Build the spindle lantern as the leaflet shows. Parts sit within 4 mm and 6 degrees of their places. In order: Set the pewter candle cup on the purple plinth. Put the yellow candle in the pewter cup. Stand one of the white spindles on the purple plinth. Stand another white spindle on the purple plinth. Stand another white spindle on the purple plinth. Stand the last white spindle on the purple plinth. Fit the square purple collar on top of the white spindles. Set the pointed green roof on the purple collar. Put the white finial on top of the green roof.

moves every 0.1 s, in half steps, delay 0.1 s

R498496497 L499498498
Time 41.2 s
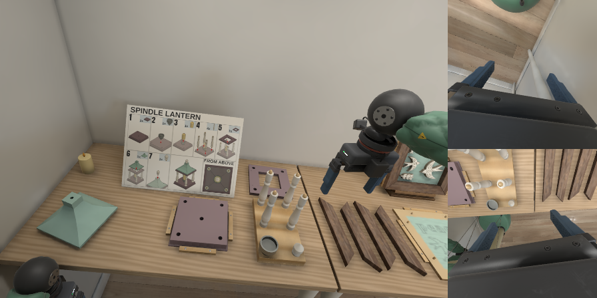C536 R587597355500600500599500512110e645547243 L403715324500600500401500487110e397703206

Re501508504
Re504522505
Re505530506
Re505530506
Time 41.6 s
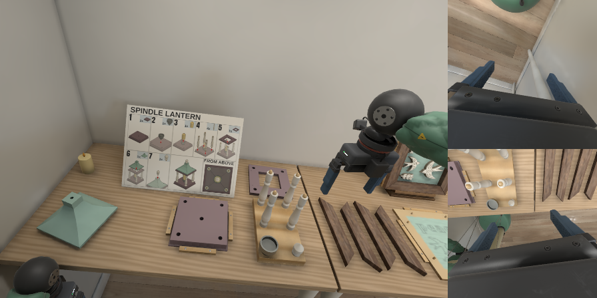C536 R587597355500600500599500512110e645548243 L403715324500600500401500487110e397703206

Re505528506
Re505530506
Re503526508
Re504528505
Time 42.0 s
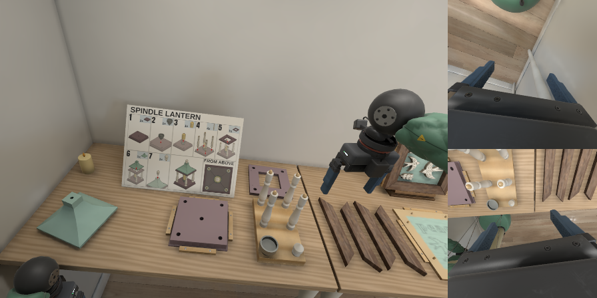C536 R587597355500600500599500512110e646554244 L403715324500600500401500488110e397702206

hold
Re502520506
Re501522509
Re501524509
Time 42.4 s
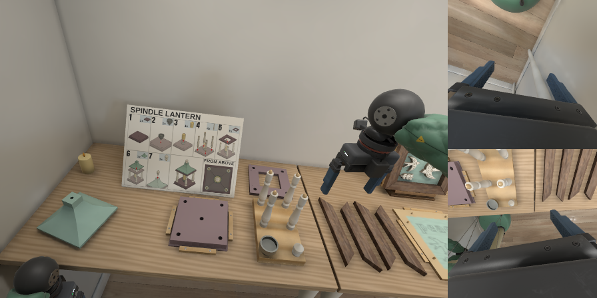C536 R587597354500600500599500512110e646559245 L403715324500600500401500487110e397703206

Re502524506
hold
Re502520503
hold
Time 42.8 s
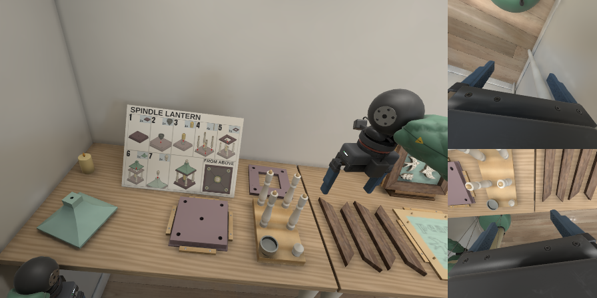C536 R587597355500600500599500512110e647563246 L403715324500600500401500488110e397703206

Re502520506
hold
Re502520506
hold
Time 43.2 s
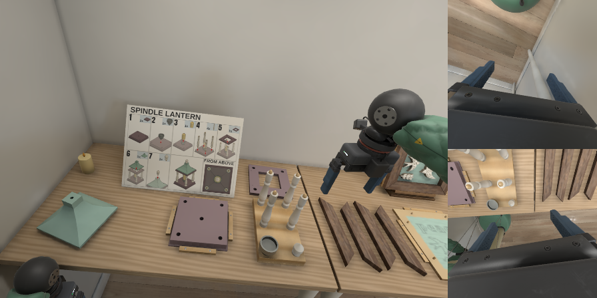C536 R587597355500600500599500512110e647567247 L403715324500600500401500488110e397702206

Re500520507 Le501502504
hold
Re499520506 Le502500503
hold
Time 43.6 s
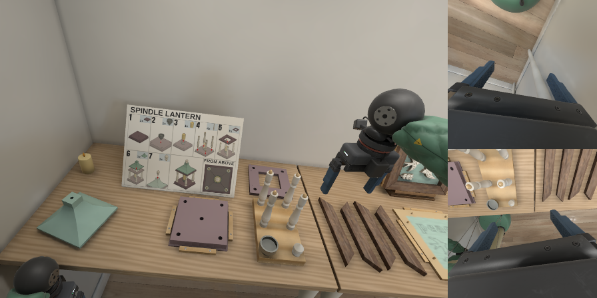C536 R587597355500600500599500512110e647570248 L403715324500600500401500488110e396703206

Re499518506
hold
hold
hold
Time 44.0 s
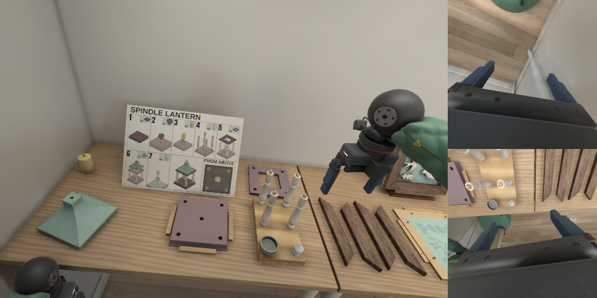C536 R587597355500600500599500512110e647573249 L403715324500600500401500488110e397704206

hold
R481518494500500500478
R463540493500502500500
R441562491500504500500
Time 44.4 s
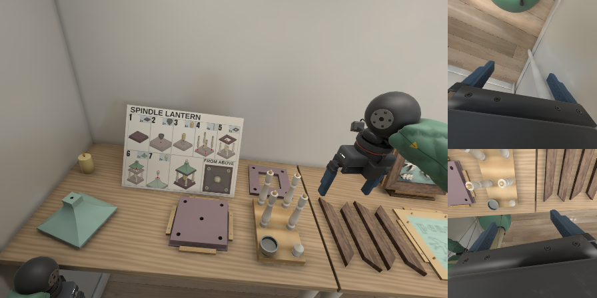C536 R585600354500600500599500512109e647573249 L403715324500600500401500487110e397704206

R427576488500506500500
R421584486500508500500
R421584486502510499500
R419588487502512499500
